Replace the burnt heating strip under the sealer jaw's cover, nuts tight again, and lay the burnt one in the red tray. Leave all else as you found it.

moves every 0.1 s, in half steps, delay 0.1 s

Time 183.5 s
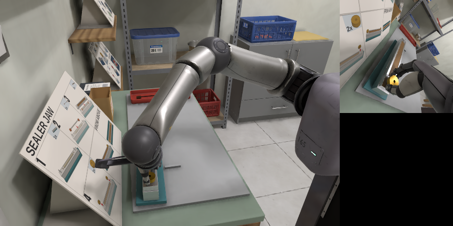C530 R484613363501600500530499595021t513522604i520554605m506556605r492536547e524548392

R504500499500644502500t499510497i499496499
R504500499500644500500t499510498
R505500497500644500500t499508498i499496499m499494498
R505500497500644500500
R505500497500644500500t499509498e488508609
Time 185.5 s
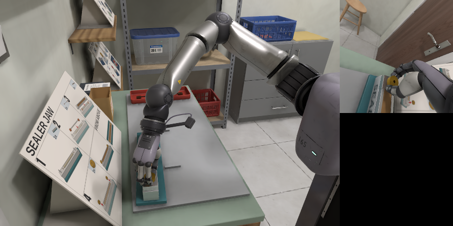C530 R485613362500600500462500408021t513521604i520554605m505556605r492536547e535538436

R500500500500494500500t499500500i499500500m499500500
R500500498502480500500t500498500i499502500m500501500
R500502500502458500500t500497500i499503500m500503500
R500502500502426500500t500496500i500504500m500504500
R500500502500392500500t499494500i500507500m500506500r500499502
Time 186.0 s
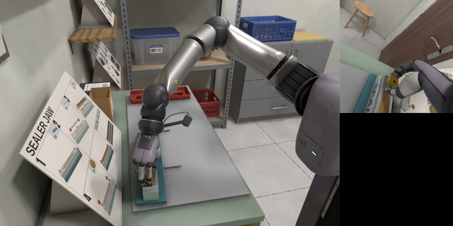C530 R485613363500600501481501402028t513518605i519557605m505559605r492536547e532544438

R500498500500366500500t500496500r500499504
R500498500498350500500i500505500r500499504
R502498498498346500500r500499505
R502500498498344498500r500499504
R502498498500344498500r500499504
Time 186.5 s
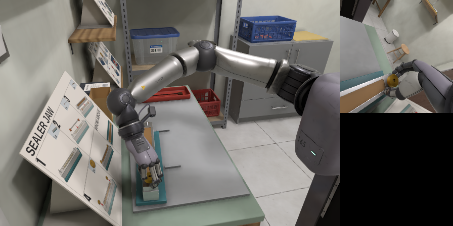C530 R484613363499600500565501424037t513514605i519564605m505564605r492535553e524556428

R502498498500344498500
R503496496502344500500
R503498496502344500500
R503496496502344502500e514470413
R501496496502344502500e522440434
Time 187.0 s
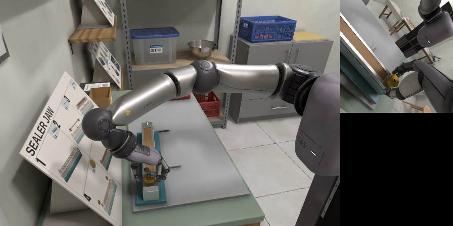C530 R484614363501600498594500535037t513514605i519564605m505564605r492534556e520561397

R500496498504344503500e529414454
R500496500504346501500
R500498502502346500500
R500498502502346500500
R502498500500344500500
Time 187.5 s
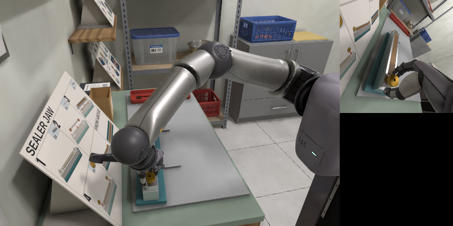C530 R484613363500600500511500599037t513514605i519564605m505564605r492534556e525545395

R503496496500344500500
R505496497500344500500
R505498497500346500500e525452594
R506498499500346500500
R507498497500346500500
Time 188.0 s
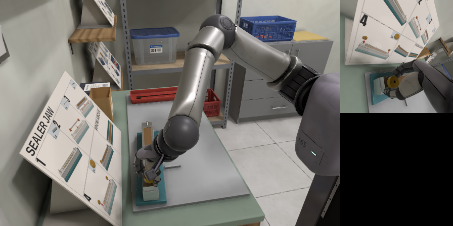C530 R484613362500600500416500554037t513514605i519564605m505564605r492534556e530533412

R507498497500346500500
R506500499500346500500
R504498501500372502500
R502498500498418502500
hold
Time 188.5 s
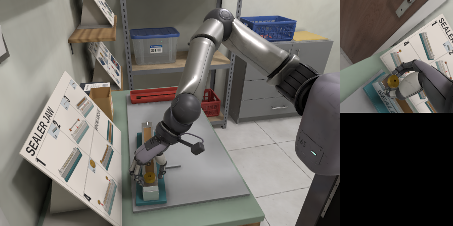C530 R485613363500600500408500460037t513514605i519564605m505564605r492534556e534535433

hold
hold
hold
R500498500500504500500t500505500i500497500m500495500
R500498500502506500500i500496500
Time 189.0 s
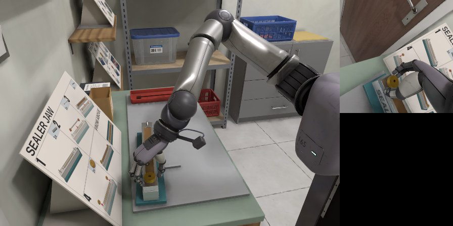C530 R485613362500600500410500456036t513515605i519563605m505563605r492534556e535535434

R500498498502508500500t500506500m500495500
R500498498502512500500t500505500i500496501m500495500
R500498498500524500500t500505500i500496501
R500498498500540500500t500501500i500496500
R500500498500578500500t500508498i500498499m500496498r500500499
